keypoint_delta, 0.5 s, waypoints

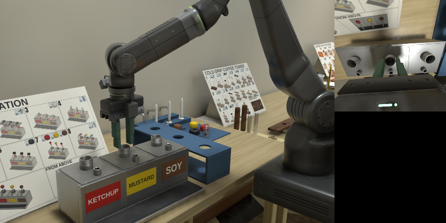R -115 344 903, 0 100 0, 71 0 71, 32. Base. Camera 503, 0 28 96, 100 -1 0

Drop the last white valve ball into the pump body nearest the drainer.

R499481503500499500500500500
